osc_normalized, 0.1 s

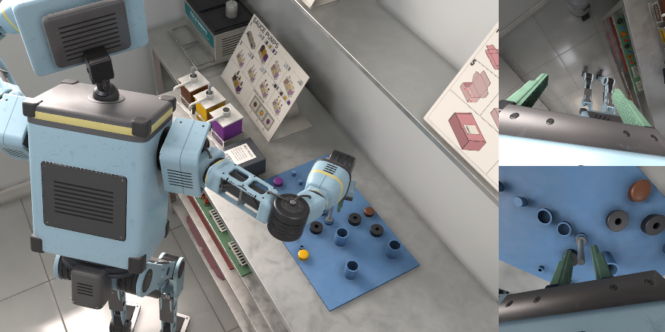R 191 -665 91, -1 0 -100, -2 -100 0, 31. L 357 243 408, 0 0 -100, 0 -100 0, 110. Base. Camera -948 -633 1578, 64 14 -76, 22 -97 1

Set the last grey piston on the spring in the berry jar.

[0.000, 0.000, -0.003, 0.000, 0.000, 0.000, 1.00, 0.000, 0.000, 0.000, 0.000, 0.000, 0.000, -1.00, 0.000, 0.000, 0.000]
